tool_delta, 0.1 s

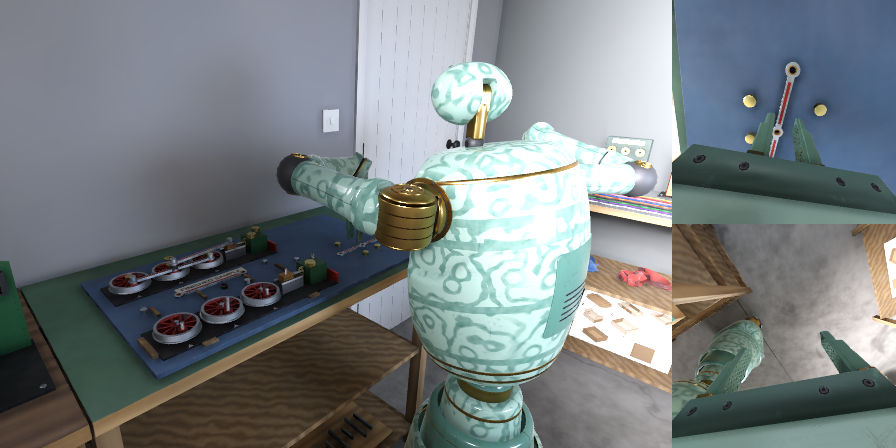R 623 376 1293, 0 100 2, 88 -1 48, 98. L 62 455 1173, -1 100 0, -72 0 69, 26. Base. Camera 508, 0 33 94, 100 -1 0

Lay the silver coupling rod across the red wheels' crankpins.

R500500500 L499499504 B500500500
